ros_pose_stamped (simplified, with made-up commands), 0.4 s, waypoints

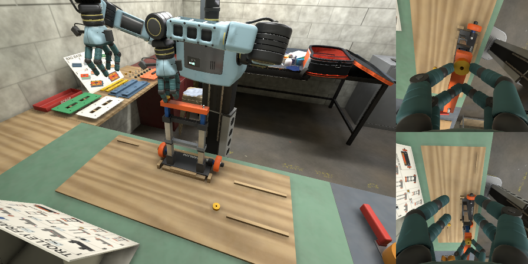R 464 -189 440, -2 0 -100, -97 -22 1, 40, tips 18 -28 131, 19 28 131, -19 28 131, -19 -28 131. L 385 23 361, -4 8 -100, -91 -41 0, 20, tips 19 18 130, 19 -18 131, -19 -5 126, -19 5 126. Base. Camera 876 408 652, -71 -39 -58, -50 86 3
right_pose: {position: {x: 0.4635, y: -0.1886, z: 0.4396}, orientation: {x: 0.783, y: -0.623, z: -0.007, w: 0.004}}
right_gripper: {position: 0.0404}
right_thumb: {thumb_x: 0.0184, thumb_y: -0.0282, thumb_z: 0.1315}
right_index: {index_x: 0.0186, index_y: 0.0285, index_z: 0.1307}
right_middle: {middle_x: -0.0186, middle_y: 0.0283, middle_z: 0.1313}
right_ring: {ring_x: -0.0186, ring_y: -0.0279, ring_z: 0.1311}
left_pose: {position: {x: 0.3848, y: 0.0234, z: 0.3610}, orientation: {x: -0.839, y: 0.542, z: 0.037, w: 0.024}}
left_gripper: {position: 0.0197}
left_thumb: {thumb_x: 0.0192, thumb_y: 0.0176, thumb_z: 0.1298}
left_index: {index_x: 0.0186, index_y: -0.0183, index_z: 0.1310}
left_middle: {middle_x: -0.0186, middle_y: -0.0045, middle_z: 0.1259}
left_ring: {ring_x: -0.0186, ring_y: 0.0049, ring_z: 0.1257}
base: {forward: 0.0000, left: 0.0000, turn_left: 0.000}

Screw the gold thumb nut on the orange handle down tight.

right_pose: {position: {x: 0.4633, y: -0.1886, z: 0.4397}, orientation: {x: 0.783, y: -0.622, z: -0.006, w: 0.005}}
right_gripper: {position: 0.0402}
right_thumb: {thumb_x: 0.0184, thumb_y: -0.0281, thumb_z: 0.1315}
right_index: {index_x: 0.0186, index_y: 0.0282, index_z: 0.1307}
right_middle: {middle_x: -0.0186, middle_y: 0.0288, middle_z: 0.1313}
right_ring: {ring_x: -0.0186, ring_y: -0.0284, ring_z: 0.1310}
left_pose: {position: {x: 0.3913, y: 0.0246, z: 0.3614}, orientation: {x: -0.727, y: 0.685, z: 0.033, w: 0.030}}
left_gripper: {position: 0.0051}
left_thumb: {thumb_x: 0.0186, thumb_y: -0.0141, thumb_z: 0.1119}
left_index: {index_x: 0.0186, index_y: 0.0286, index_z: 0.0960}
left_middle: {middle_x: -0.0186, middle_y: 0.0253, middle_z: 0.1016}
left_ring: {ring_x: -0.0186, ring_y: -0.0249, ring_z: 0.1015}
base: {forward: 0.0001, left: 0.0000, turn_left: 0.000}
